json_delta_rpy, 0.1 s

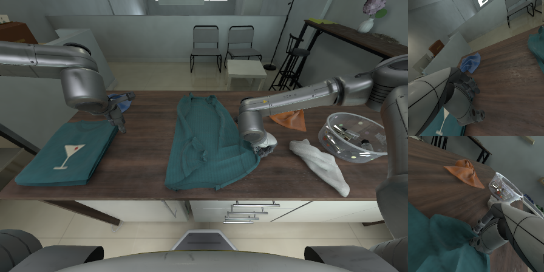R 488 -244 867, 0 0 -100, 32 -95 0, 0, tips 17 39 134, 26 53 135, 7 53 136, -11 51 131. L 515 322 1004, 0 0 -100, -82 -57 0, 40, tips 14 -23 134, 25 -79 135, 6 -78 135, -11 -79 131. Base. Head 0 49. Camera 133 1 1378, 66 0 -75, 0 -100 0

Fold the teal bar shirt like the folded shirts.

{}
